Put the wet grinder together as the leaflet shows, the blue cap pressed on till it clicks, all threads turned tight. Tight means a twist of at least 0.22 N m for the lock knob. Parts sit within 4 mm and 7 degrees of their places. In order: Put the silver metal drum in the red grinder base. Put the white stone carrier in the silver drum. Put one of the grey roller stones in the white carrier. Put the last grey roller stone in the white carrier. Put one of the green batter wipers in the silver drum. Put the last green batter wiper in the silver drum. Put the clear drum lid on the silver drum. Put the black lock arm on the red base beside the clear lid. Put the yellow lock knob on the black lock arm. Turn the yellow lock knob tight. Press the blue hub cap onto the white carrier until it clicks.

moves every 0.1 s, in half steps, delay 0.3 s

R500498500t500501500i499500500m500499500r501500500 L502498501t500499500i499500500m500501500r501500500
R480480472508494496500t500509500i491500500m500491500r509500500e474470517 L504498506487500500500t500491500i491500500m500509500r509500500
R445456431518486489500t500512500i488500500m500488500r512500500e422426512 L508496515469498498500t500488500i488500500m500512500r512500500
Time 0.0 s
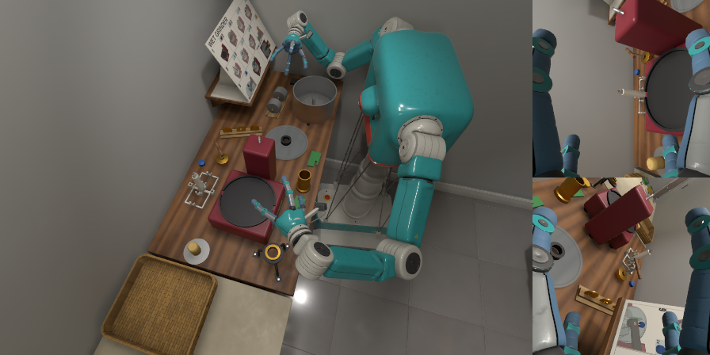C558 R513689514481526405402484515126t500427623i572500623m500572623r428500623e575724553 L501677347461531586589537527126t500573623i573500623m500427623r427500623e584697312

R423442407528484484500t500511500i489500500m500489500r511500500 L509496524451496496500t500489500i489500500m500511500r511500500
R422440405532486485500t500508499i490500499m500490499r510500499e392376482 L511500531436498496500t500492500i489500500m500511500r511500500
R432444412533492488500t500506500i490500500m500490500r511500500e408374474 L515498537429500498500t500494500i489500500m500511500r511500500
R443452429535498488500t500505500i489500500m500489500r511500500 L517496539427504497500t500495500i489500500m500511500r511500500
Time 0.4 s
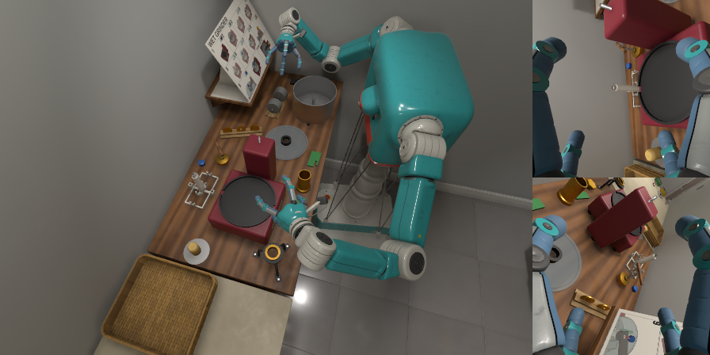C558 R501681499493542409400491503107t500440623i560500624m500560624r440500624e560710553 L503677351460555574589542517107t500560623i560500623m500440623r440500623e585690309

R455462437534502492500t500505500i495500500m500495500r505500500 L516498541429508498500t500495500i491500500m500509500r509500500
R466474449533506496500t500507500i496500500m500496500r504500500 L517502539435510498500t500494500i496500500m500504500r504500500
R477484461532510498500t500508500i496500500m500496500r504500500 L518502542440514497500t500492500i497500500m500503500r503500500e445444520
R483488467532514500500t500504500i488500499m500488499r512500499 L522500549442522498500t500496500i489500499m500511499r511500499e423478529
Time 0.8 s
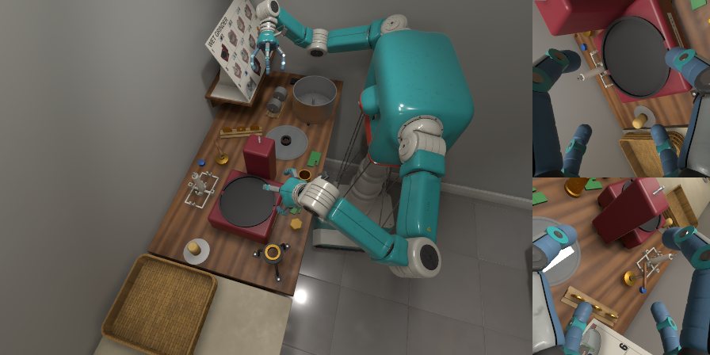C558 R490673485499561421400498500091t500446623i550500623m500550623r450500623e544685545 L505678358463583541590543494091t500554624i549500623m500451623r451500623e582667306

R486496472529518501500t500499500i497500500m500497500r502500500 L521504557446532497500t500500499i498500500m500502500r502500500e414492537
R492500474530522506500t500501500 L526504569454546498500t500498500e421480542
R497506478529524507500t500502500 L533506578465558499500t500498500i504500500m500496500r496500500e439470539
R498504480529524509500i502500500m500502500 L536506581475566498500e452476531
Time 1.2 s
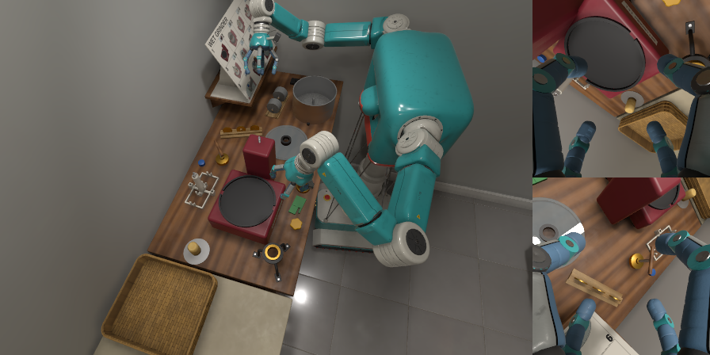C558 R484672477491580441401497512079t500451623i543500623m500543623r457500623e539673538 L510680369469595504585530457079t500549623i543500623m500457623r457500623e567659312

R496508480527526509500 L536508581484570499500e456486532
R495508477525526508500 L535508581488572498500e458490532
R493508477522526509500 L536506583490572499500
R489504475518524508500 L537506586495572503500
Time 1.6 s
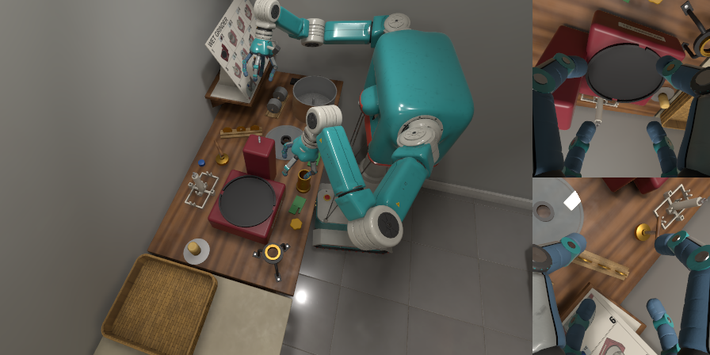C558 R483673474478589459404488526079t500453623i546500623m500546623r454500623e538669534 L516682385470595501558519421079t500547623i546500623m500454623r454500623e555654320

R487504475516522508500 L539506586499570504500
R485504474515518507500 L540506589497566503500
R489502477511514506500 L540506589493558502500
R494500487 L535504579492544499500e449492572
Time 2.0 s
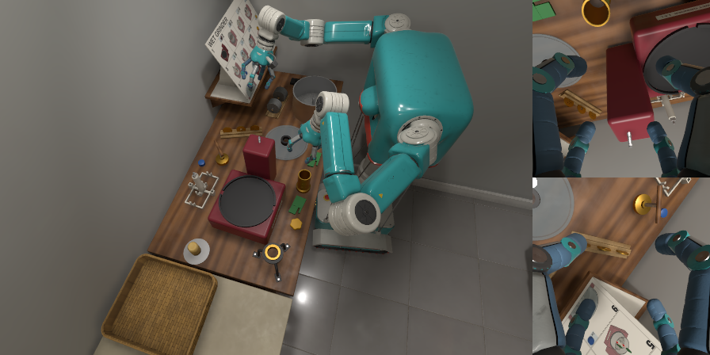C558 R480676469467592479412478541079t500454623i546500623m500546623r454500623e536665528 L524684404472595511508514401080t500547623i546500623m500454623r454500623e545656329

R499496497502502501500 L526500557492528499500e467476556
L515498530494512500500e483476532
hold
R503498499
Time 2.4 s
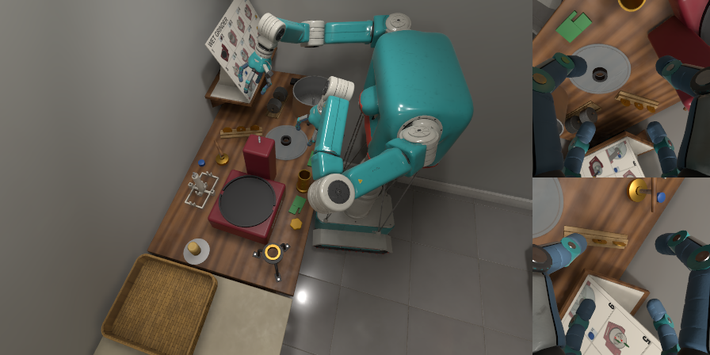C558 R478676466463592486415473545079t500454623i546500623m500546623r454500623e536663523 L531685420476596514474508404080t500547623i546500623m500454623r454500623e534654344

hold
hold
hold
R504496499 L503496499
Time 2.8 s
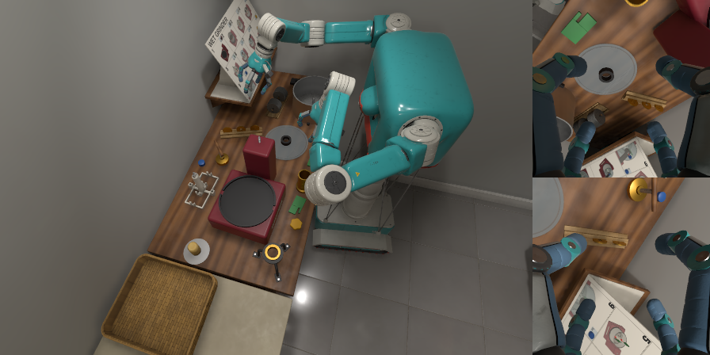C558 R478676466464592486415473545079t500454623i546500623m500546623r454500623e536663523 L532685421476596514473507404080t500547623i546500623m500454623r454500623e533653345

L504496499
hold
hold
R502496501
R502490501 L502492501
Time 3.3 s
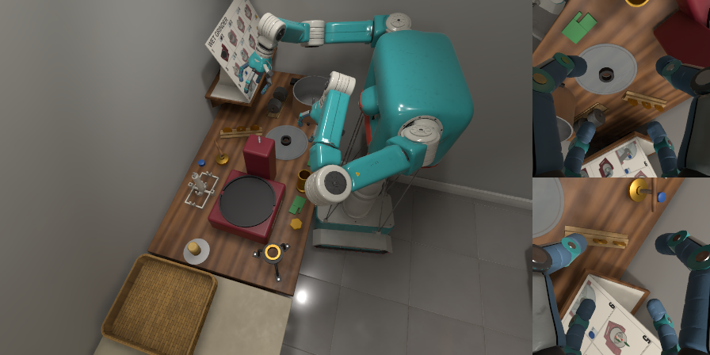C558 R478676466464592486415473545079t500454623i546500623m500546623r454500623e536663523 L532685421476596514474507404080t500547623i546500623m500454623r454500623e533653345

R503478499e501494492 L502480501e500482500
R504464499e502484488 L503464499e503468499
R504452499e502474486 L503452499e503460499
R502454501e502472488 L503454499e502462501
R502462501e501474492 L502462501e501466498
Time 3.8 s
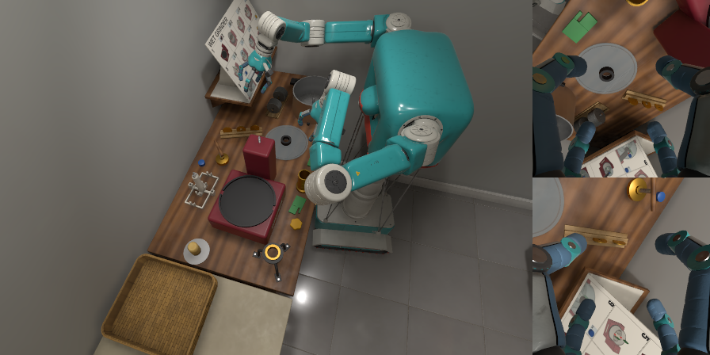C558 R478673466464592486415473545079t500454623i546500623m500546623r454500623e536661522 L532682422476596514473507404080t500547623i546500623m500454623r454500623e533649345

R503468499e502476494 L502468501e501470498
R503464499e502474494 L502464501e501468498
R503464499e502474492 L503466499e501470498
R502462501e502472492 L503462499e501466498
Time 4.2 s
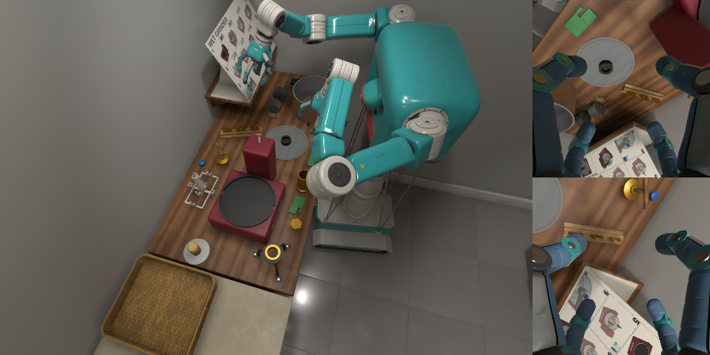C558 R478664466464592486415473545079t500454623i546500623m500546623r454500623e537655519 L532673421476596514474507404080t500547623i546500623m500454623r454500623e534641345

R502458501e502470492 L502458501e500462500
R502462501e501474490 L502462501e500464500
R503474499e503484490 L502474501e501472498
R503488499e503498490
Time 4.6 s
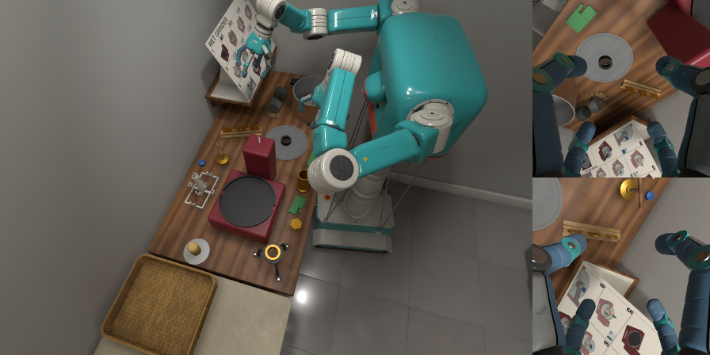C558 R478656466464592486415473545079t500454623i546500623m500546623r454500623e537648518 L532666421476596514474507404080t500547623i546500623m500454623r454500623e534633345

hold
hold
hold
hold
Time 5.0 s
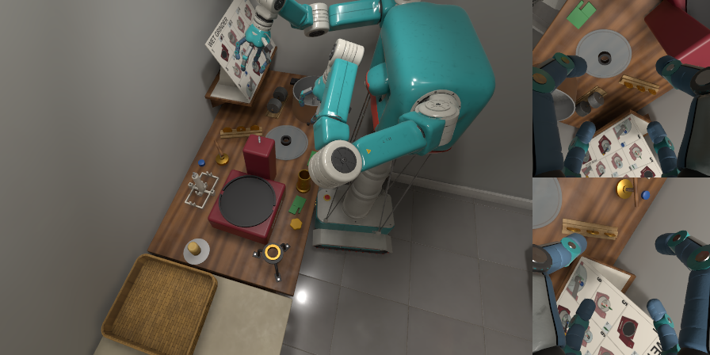C558 R478653466464592486415473545079t500454623i546500623m500546623r454500623e537647516 L532662421476596514474507404080t500547623i546500623m500454623r454500623e534629345

B500500501
B500500505
B500500511
B500500520
